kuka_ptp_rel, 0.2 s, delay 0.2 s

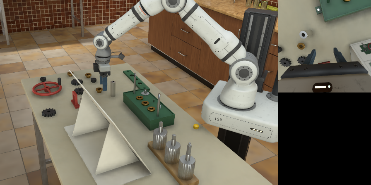R joints 76 45 85 0 50 -31, 205 -599 101, 0 0 -100, 71 70 0, 61. Torso joints 510. Base. Camera 1324 170 776, -79 -40 -47, -47 88 4

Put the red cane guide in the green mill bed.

PTP_REL {A1 -1.42, A2 4.98, A3 -10.19, A4 -0.11, A5 5.27, A6 -1.06}
SET_base({forward -0.5, left 0.0, turn_left 0.00})
